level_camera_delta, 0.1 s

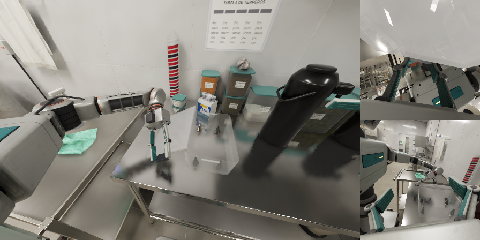R 330 170 172, -96 7 26, 23 -34 91, 144. L -75 391 282, 15 50 -86, 84 -53 -16, 59. Camera 486, 0 62 79, 100 0 0

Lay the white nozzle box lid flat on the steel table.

R500500500500500500501 L466515519502500506490
